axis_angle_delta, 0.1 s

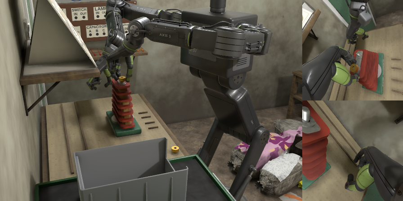R 474 -218 119, 0 -1 -100, 100 0 0, 23, tips 17 20 106, 17 73 107, 6 44 74, -10 40 66, -22 39 59. L 473 -42 220, 0 1 -100, -28 96 1, 31, tips 15 -24 124, 23 -70 126, 6 -70 125, -10 -41 63, -22 -40 57. Base. Camera 1092 956 630, -55 -73 -40, -80 61 -1

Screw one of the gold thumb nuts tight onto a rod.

right position: 0.0 0.0 0.0; rotation: -0.50 0.78 0.38 0.1; gripper: 2.3; thumb: 0.0 0.0 0.0; index: 0.0 0.0 0.0; middle: 0.0 0.0 -0.1; ring: 0.0 0.0 0.0; little: 0.1 -0.1 -0.1
left position: -0.1 0.0 0.1; rotation: -0.02 0.00 1.00 21.0; gripper: 3.2; thumb: 0.0 0.0 0.0; index: 0.0 0.0 0.0; middle: 0.0 0.0 0.0; ring: 0.0 0.0 0.2; little: 0.1 0.0 0.2
base: 0.0 0.0 0.0
